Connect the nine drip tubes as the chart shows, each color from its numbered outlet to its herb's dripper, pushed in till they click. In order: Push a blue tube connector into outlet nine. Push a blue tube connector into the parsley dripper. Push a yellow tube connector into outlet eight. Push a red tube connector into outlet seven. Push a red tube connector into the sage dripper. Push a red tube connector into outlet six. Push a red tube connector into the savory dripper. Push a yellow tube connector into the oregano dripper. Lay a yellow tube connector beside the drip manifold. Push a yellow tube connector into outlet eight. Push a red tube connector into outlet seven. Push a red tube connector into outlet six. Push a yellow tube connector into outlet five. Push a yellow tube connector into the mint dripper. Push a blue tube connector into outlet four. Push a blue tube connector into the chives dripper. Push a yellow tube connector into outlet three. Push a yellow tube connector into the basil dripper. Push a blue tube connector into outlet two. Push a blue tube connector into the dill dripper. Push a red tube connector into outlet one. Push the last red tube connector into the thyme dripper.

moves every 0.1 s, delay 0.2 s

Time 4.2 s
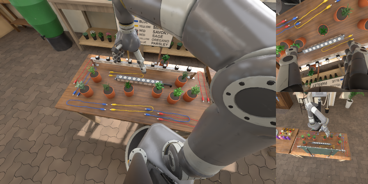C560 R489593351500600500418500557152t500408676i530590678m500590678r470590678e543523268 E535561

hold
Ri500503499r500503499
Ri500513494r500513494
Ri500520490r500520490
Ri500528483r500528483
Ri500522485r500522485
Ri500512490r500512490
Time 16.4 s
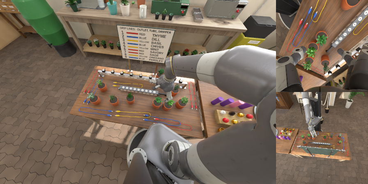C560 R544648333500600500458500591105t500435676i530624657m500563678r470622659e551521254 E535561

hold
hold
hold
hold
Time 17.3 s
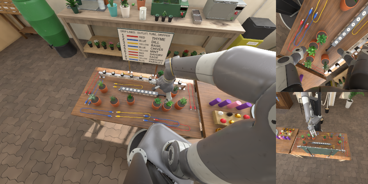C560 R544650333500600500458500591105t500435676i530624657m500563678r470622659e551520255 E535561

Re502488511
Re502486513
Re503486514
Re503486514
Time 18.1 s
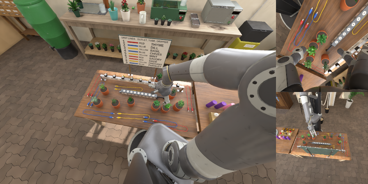C560 R544663333500600500458500591105t500435676i530624657m500563678r470622659e553523265 E535561

hold
hold
hold
hold
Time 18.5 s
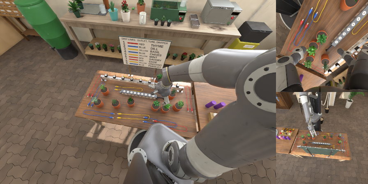C560 R544665333500600500458500591105t500435676i530624657m500563678r470622659e553523267 E535561

R495503495t500504500m500496500
R489508488t500512500m500488500
R483512481500501500500m500488500
R480514478500504500500m500488500
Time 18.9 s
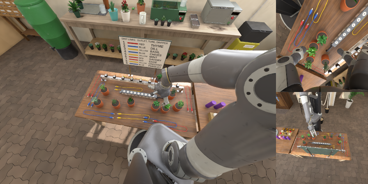C560 R541666330500600500458500591097t500438676i530624657m500559678r470622659e552523266 E535561

R483513481501508499500t500505500m500488493
R487510485501512499500t500504500m500488489
R491506490501516499500t500505499m500487483
R493504493502517498500t500510491m500489488
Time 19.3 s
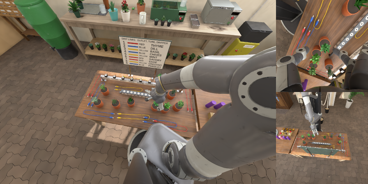C560 R535672323501600501466500594075t500446676i530624657m500544675r470622659e550522266 E535561

R494504494501518498500t500512487m500489493
R494504494501518498500t500512484m500490498
R495504494501518498500t500511488m500494500
R495504494501518498500t500508493m500495500
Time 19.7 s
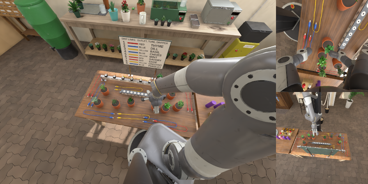C560 R532674320504600502493499600049t500458668i530624657m500530660r470622659e547522266 E535561

R494504494501518498500t500506497m500497500
R494504494500518497500t500505500
R494503494500517497500t500505501
R494503494500517498500t500505501m500499500
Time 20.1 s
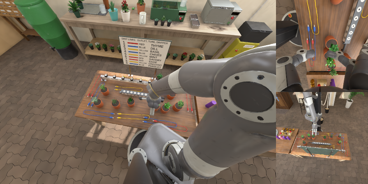C560 R529676317508600501521497598032t500468657i530624657m500524660r470622659e544523267 E535561

R495504494500518498500m500498499r500502498
R495504495500518497500t500505499i500498502m500494498r500499500
R494504495499518497500t500500499i500500499m500499500r500502498
R494504494499518498500t500502499i500499501m500496499r500502498
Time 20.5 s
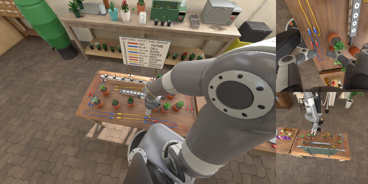C560 R527677314512599498547496588026t500473658i530624657m500522660r470622660e540524269 E535561

R495504494499518498500t500500501i500502498m500503501r500505496
R495504495499517498500t500501501i500504496r500505496
R494504495499517498500i500503497
R494504494499518498500i500503497r500503497
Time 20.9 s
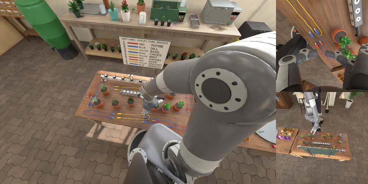C560 R524679311515599493571494570023t500475658i530622659m500521659r470622660e536526272 E535561

R494504494499518498500i500504496
R495504495499518498500
R496504495498518498500
R496505495498518499500i500503497
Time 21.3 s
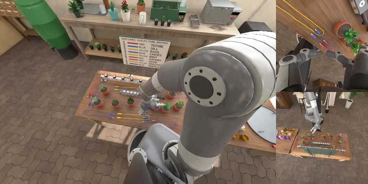C560 R522681309515598488586493550024t500475658i530622660m500522660r470624657e534527274 E535561

R497506497498518499500
R498507498498517499500
R499508500498517499500
R501509501498518499500
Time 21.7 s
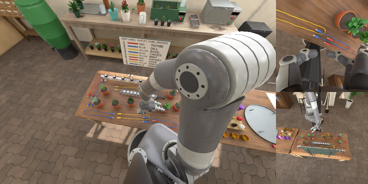C560 R520683307513597481597492525024t500475658i530621660m500522660r470624657e532529278 E535561

R501509500498518499500i500503497
R501508500498518499500
R501508500498518500500
R501509500498518500500i500503497
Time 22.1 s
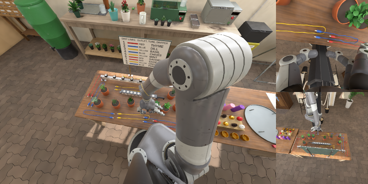C561 R520687307509596474600490498024t500475658i530621661m500522660r470624657e531532283 E535561

R501509501498518500500
R500509501498518500500
R501509500498517500500i500503497
R501508500498517501500
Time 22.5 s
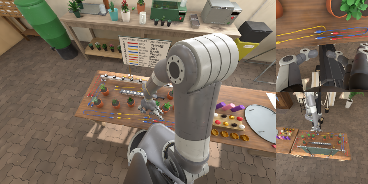C560 R520691307502595470595489471024t500475658i530619662m500522660r470624657e531535288 E535561

R501508500498518501500i500503497
R501508500498517501500i500507494
R501507500498513501500
R501504500499509500500
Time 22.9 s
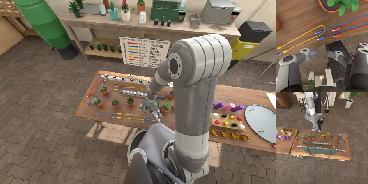C560 R520695307491594467582488444024t500475658i530618663m500522660r470624657e534538295 E535561

R500502500
R500500499500501500500
R500500500
hold
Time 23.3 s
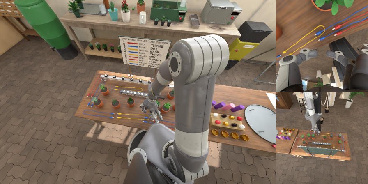C560 R521697307489594467577487438024t500475658i530625657m500522660r470624657e535539296 E535561

hold
R500501500500502500500
R500502500499506501500
R501505499499510501500
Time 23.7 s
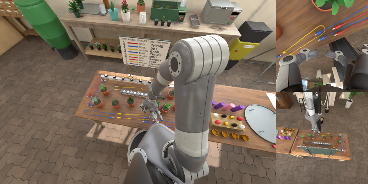C560 R520697307488594467576487437024t500475658i530625657m500522660r470624657e535540296 E535561

R501507500498513501500
R501507500498516501500
R501508500498517501500
R501508499498517501500
